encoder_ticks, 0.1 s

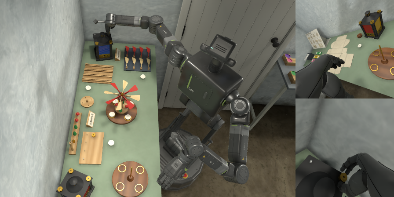R joints 104 115 -107 64 50 -75 80, 28 -868 177, 0 0 -100, -55 -84 0, 26, tips 15 27 124, 25 68 125, 6 67 124, -10 40 60, -22 40 54. L joints 55 40 -37 116 43 -102 45, 482 203 287, 0 0 -100, -100 0 0, 96, tips 15 12 123, 21 -106 124, 4 -106 125, -13 -107 122, -28 -104 102. Torso joints 363. Base. Camera 939 374 1521, -45 -37 -81, -74 67 10
3231,3357,830,2778,2618,1199,2963,26,15,27,124,25,68,125,6,67,124,-10,40,60,-22,40,54,2677,2498,1629,3363,2542,883,2562,96,15,12,123,21,-106,124,4,-106,125,-13,-107,122,-28,-104,102,363,0,0,2048

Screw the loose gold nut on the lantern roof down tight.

3216,3444,867,2830,2696,1381,2629,27,15,26,124,25,68,125,6,67,124,-10,40,62,-21,39,56,2679,2497,1628,3363,2541,882,2563,96,15,12,123,21,-106,124,4,-106,125,-13,-107,122,-28,-104,102,363,0,0,2048
